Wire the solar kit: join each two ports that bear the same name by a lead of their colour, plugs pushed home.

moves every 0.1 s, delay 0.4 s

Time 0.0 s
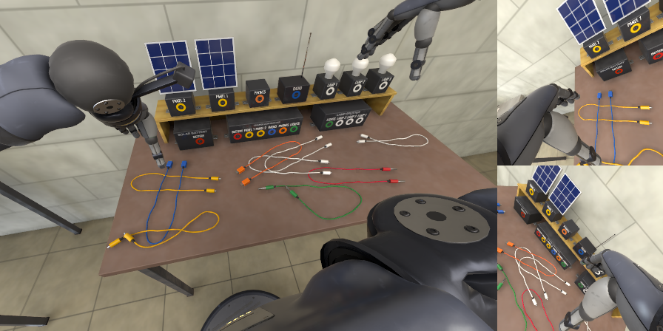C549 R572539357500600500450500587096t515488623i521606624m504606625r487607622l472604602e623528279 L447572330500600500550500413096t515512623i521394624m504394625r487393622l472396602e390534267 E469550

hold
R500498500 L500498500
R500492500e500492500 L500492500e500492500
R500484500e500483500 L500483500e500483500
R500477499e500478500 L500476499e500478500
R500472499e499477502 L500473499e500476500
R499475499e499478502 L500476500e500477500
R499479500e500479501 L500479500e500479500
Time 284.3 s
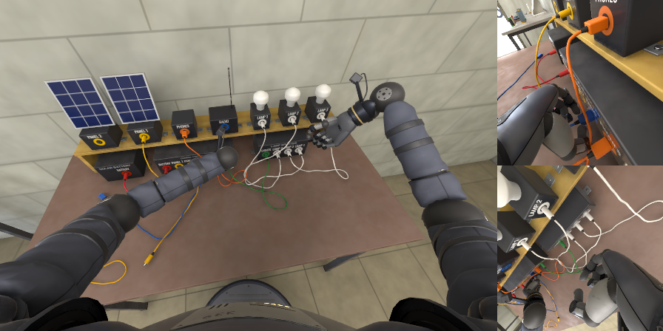C552 R545604363405526483521594527007t518531606i518563608m506544574r490541566l479539559e604594289 L454655369496592540600502506010t517471607i518435607m506456574r490460566l479461560e423604299 E500553

L500479478499518500500
L498479487499519500500t499500500
L498481492500520500500
L497482494500520500500
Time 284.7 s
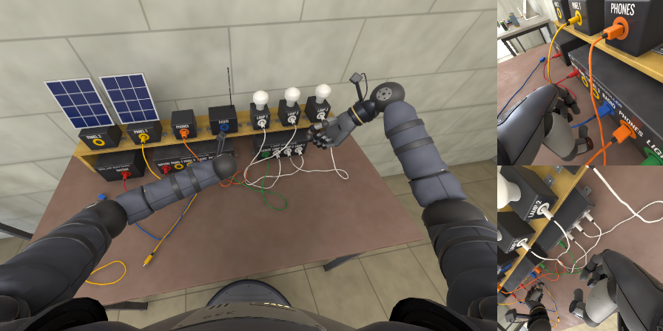C552 R545604363405526483520594527007t518531606i518563608m506544574r490541566l479539559e603593289 L456646355502591541600502492011t519472606i518435608m506456574r490460566l479461560e411604293 E500553

L497483494500520500500
L496484493500519499500e471481491
L495486492500519499500e471479489
L494488491500520500500
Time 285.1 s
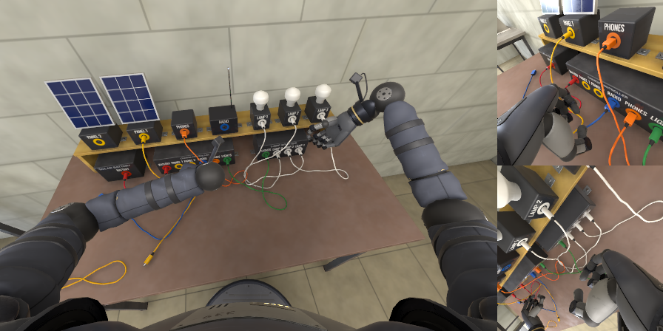C552 R545605363405526483520594527007t518531606i518563608m506544574r490541566l479539559e603594288 L456638350513591538593502464011t518472606i518434608m506456574r490460566l479461560e399598290 E500553

L494490491500520500500
L494492490500519500500
L493493488500519499500
L492495487500520499500
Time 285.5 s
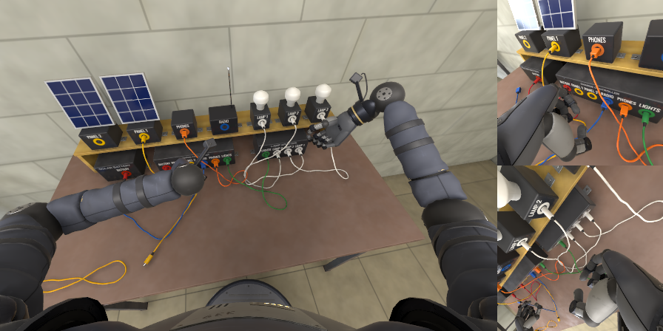C552 R545604363405526483521594527007t518531606i518563608m506544574r490541566l479539559e603594289 L455632346524591533579502438011t517472606i518434608m506456574r490460566l479461560e387590285 E500553

L491496486500520500500
L491498485500519500500
L491499484500519500500
L491500484500520499500
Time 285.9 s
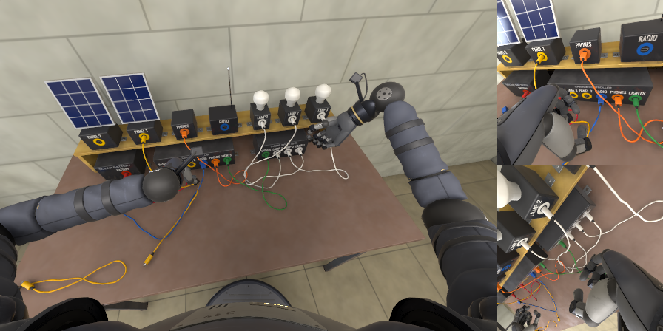C552 R545605363405526483521594527007t518531606i518563608m506544574r490541566l479539559e603594289 L453629342531591526560502420011t517472606i518434608m506456574r490460566l479461560e378584279 E500553

L491500484499520499500
L490500484499519500500
L491500485500519500500
L491500484500520499500
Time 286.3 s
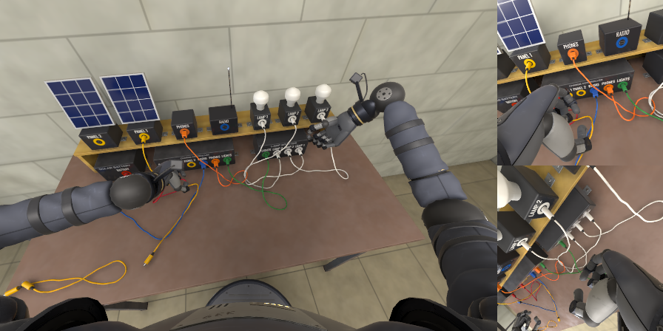C552 R545605363405526483521594527007t518531606i518563608m506544574r490541566l479539559e604594289 L449627335537591516535502406011t517472606i518434608m506456574r490460566l479461560e368574267 E500553

L491500484500520499500
L491500484500520500500
L491499484500520500500
L491500484499520500500
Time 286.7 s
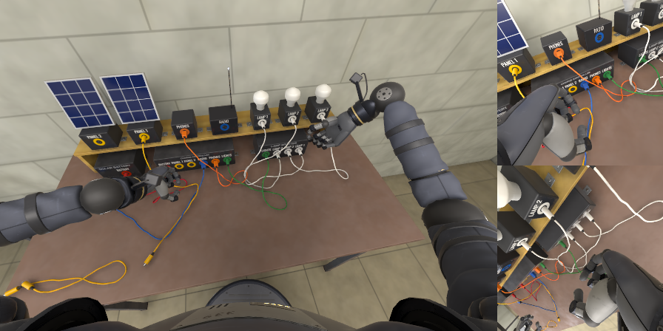C552 R545605363405526483521594527007t518531606i518563608m506544574r490541566l479539559e604594289 L445628327541591502503501400011t517472606i518434608m506456574r490460566l479461560e362561255 E500553

L491500484499520500500
L491500484500520500500
L492500484500520500500
L492500483500520500500
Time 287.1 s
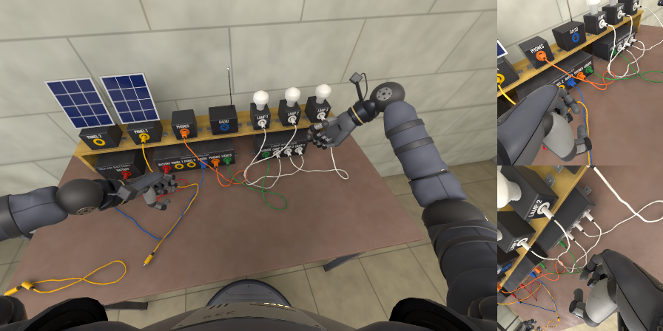C552 R545604363405526483521594527007t518531606i518563608m506544574r490541566l479539559e604594289 L441627320540591490473501404011t517472606i518434608m506456574r490460566l479461560e360555249 E500553

L492499483500520499500
L492499484500520499500
L492500484500520500500
L493502484499520500500
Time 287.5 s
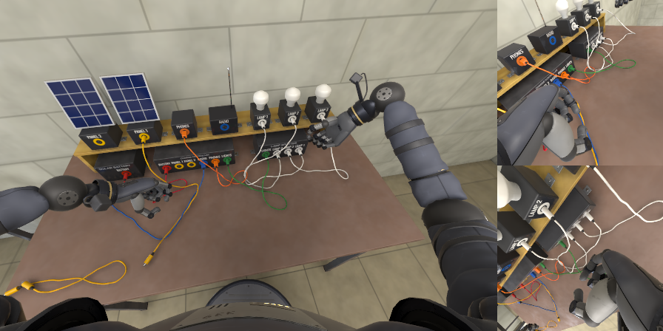C552 R545604363405526483521594527007t518531606i518563608m506544574r490541566l479539559e604594289 L437628314535591480450500413011t517472606i518434608m506456574r490460566l479461560e360553247 E500553

L493503485499520500500
L493504486500520500500
L493506488500520500500
L495508489500520500500
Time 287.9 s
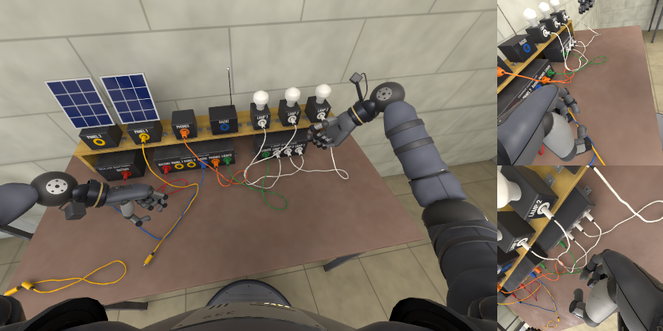C552 R545604363405526483521594527007t518531606i518563608m506544574r490541566l479539559e604594289 L432628305528591470425501434011t517472606i518434608m506456574r490460566l479461560e360552246 E500553

L495509490500520500500
L496511491499520501500
L496512491499520501500
L497514492500519500500e505510519
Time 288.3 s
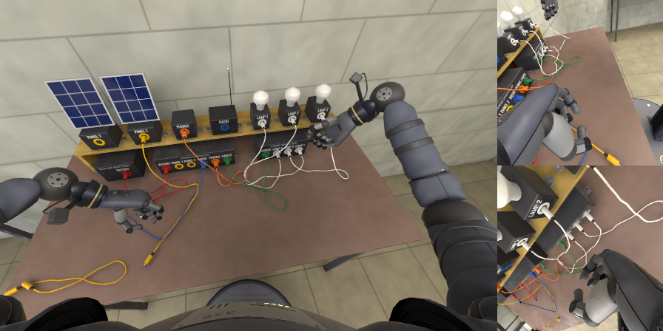C552 R545604363405526483521594527007t518531606i518563608m506544574r490541566l479539559e604594289 L429629300519591463410501456011t517472606i518434608m506456574r490460566l479461560e360554248 E500553

L497516494500519500500e505510519
L498516496500519500500
L499518495500520501500
L499519495500520501500
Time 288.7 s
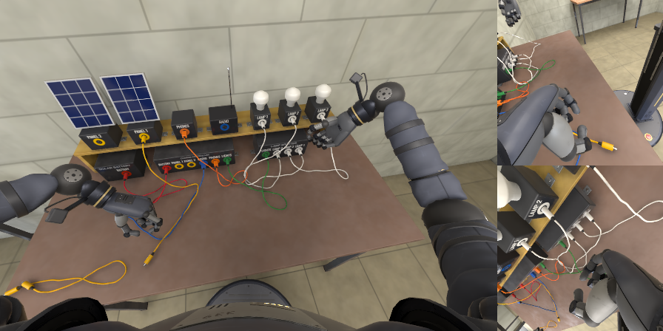C552 R545605363405526483521594527007t518531606i518563608m506544574r490541566l479539559e604594289 L427634296507591459401500484011t517472606i518434608m506456574r490460566l479461560e361559254 E500553

L499520496500519500500
L499519496500518500500
L499519497500516501500
L499519498500512501500
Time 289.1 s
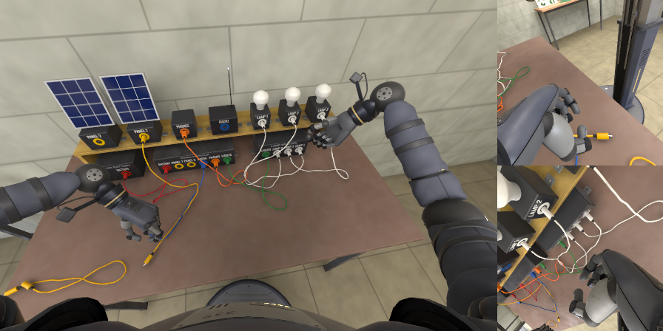C552 R545604363405526483521594527007t518531606i518563608m506544574r490541566l479539559e604593289 L426641293495591459401500513011t517472606i518434608m506456574r490460566l479461560e364564262 E500553

L500517499500508500500
L500510499500505500500
hold
hold
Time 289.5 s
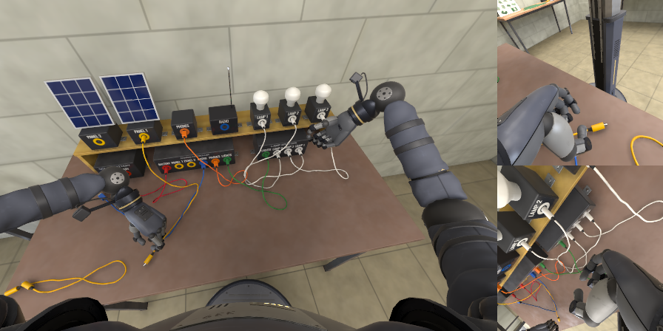C552 R545604363405526483521594527007t518531606i518563608m506544574r490541566l479539559e604593289 L425650292482591462409500541011t517472606i518434608m506456574r490460566l479461560e369572270 E500553

hold
hold
L499505497500499500500
L497510493500498500500
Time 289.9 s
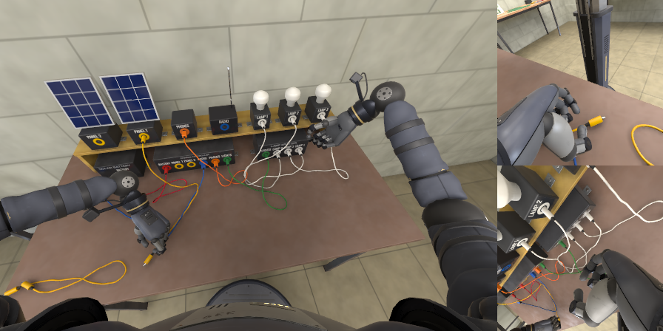C552 R545604363405526483521594527007t518531606i518563608m506544574r490541566l479539559e604593289 L424654291480591463412500547011t517472606i518434608m506456574r490460566l479461560e370574272 E500553

L495515490500498499500
L495516490500498499500
L496513493
L498510496
L499507498
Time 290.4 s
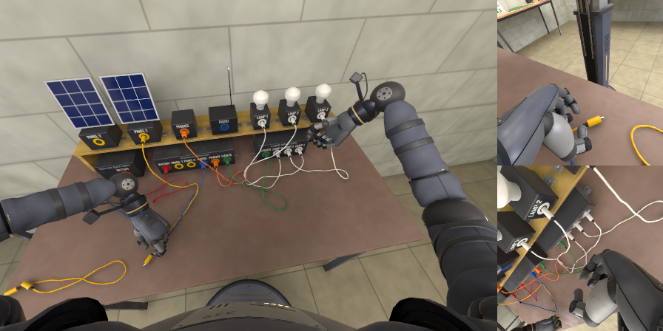C552 R545604363405526483521594527007t518531606i518563608m506544574r490541566l479539559e603593289 L423657290481591463411500545011t517472606i518434608m506456574r490460566l479461560e370574270 E500553

L500504499
hold
L500501500
Lt500496500i500504500
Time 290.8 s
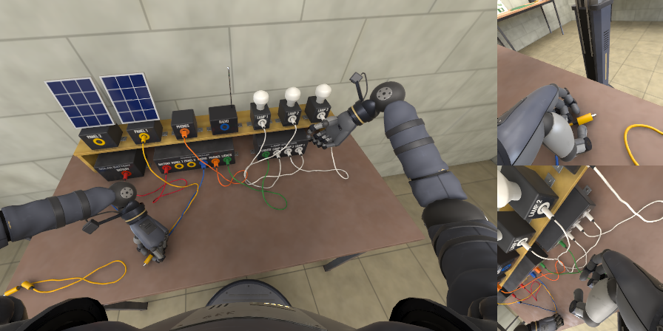C552 R545604363405526483521594527007t518531606i518563608m506544574r490541566l479539559e604593289 L422662287482591462410500544011t517472606i518434608m506456574r490460566l479461560e370575269 E500553

Lt500495500
Li501505500
Li501505500
Li500505500
Lt499499500i500505500
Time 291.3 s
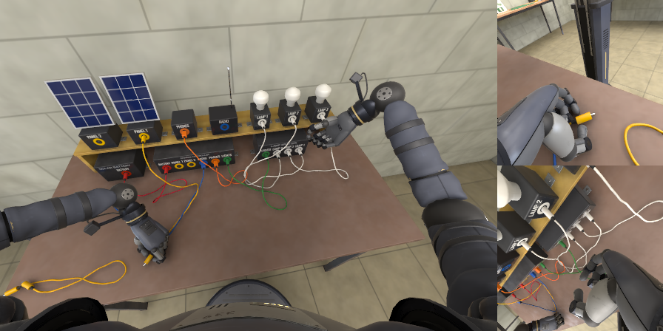C552 R545604363405526483521594527007t518531606i518563608m506544574r490541566l479539559e603593289 L422663287482591462410500544010t518471606i518435608m506456574r490460566l479461560e370576270 E500553

Lt500501500i499500500
Lt500494497i501507496m500500499r500500498l500499499
Lt502485492i503514491m500500497r500500497l501500497
Lt502483491i504516490r500500497l501500497
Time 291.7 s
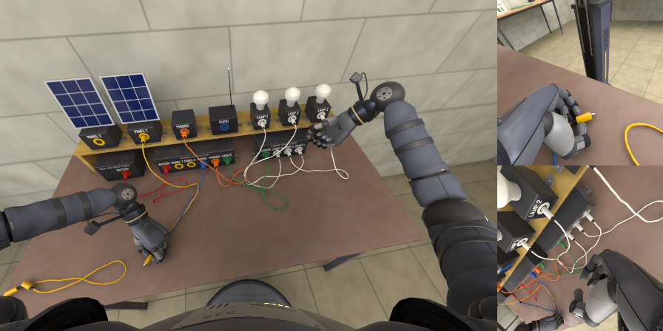C552 R545604363405526483521594527007t518531606i518563608m506544574r490541566l479539559e603594289 L422663287482591462410500544003t518467606i518441608m506456574r490460566l479461560e370576269 E500553

Lt501488494i502511494m500500497r500500497l501500497
Lt500493497i501507497m500500497r500500497l501500497
Lm500500497r500500497
Lm500500497r500500497l500500498
